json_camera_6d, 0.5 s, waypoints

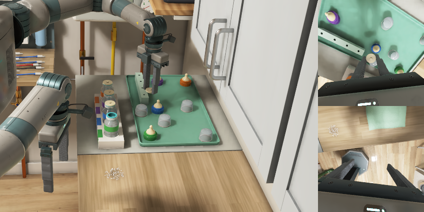R -279 178 1375, -8 86 51, -12 50 -86, 128. L -33 -70 1993, -7 86 51, 70 41 -59, 37. Base. Camera 1052, 8 -86 -51
{"right": {"position": [-0.279, 0.178, 1.375], "rotation": [0.990, 0.129, -0.063, -0.119, 0.495, -0.860], "gripper": 0.128}, "left": {"position": [-0.033, -0.070, 1.993], "rotation": [0.713, -0.313, 0.627, 0.697, 0.407, -0.590], "gripper": 0.037}, "base": [0.000, 0.000, 0.000]}

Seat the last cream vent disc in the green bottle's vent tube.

{"right": {"position": [-0.279, 0.178, 1.375], "rotation": [0.990, 0.129, -0.063, -0.119, 0.496, -0.860], "gripper": 0.128}, "left": {"position": [-0.130, -0.023, 1.817], "rotation": [0.713, -0.307, 0.630, 0.697, 0.409, -0.590], "gripper": 0.033}, "base": [0.000, 0.000, 0.000]}
